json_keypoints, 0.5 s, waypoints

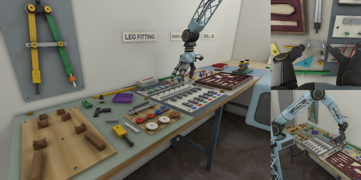R 621 -395 47, 0 0 -100, 11 99 0, 72, tips 0 -49 176, 30 125 157, 0 46 178, -30 125 157. Camera 140 532 297, 71 -63 -33, -67 -74 -4
{"arm": {"points": [620.8, -395.4, 166.6, 616.0, -440.7, 46.5, 626.0, -349.5, 46.7], "thumb": [0.0, -49.0, 176.0], "index": [30.3, 124.7, 156.6], "middle": [0.0, 46.1, 177.9], "ring": [-30.3, 124.7, 156.6]}}

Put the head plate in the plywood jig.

{"arm": {"points": [620.2, -395.5, 145.5, 615.0, -440.9, 25.4, 625.9, -349.7, 25.6], "thumb": [0.0, -48.6, 175.9], "index": [30.3, 124.7, 156.3], "middle": [0.0, 46.5, 178.0], "ring": [-30.3, 124.7, 156.3]}}
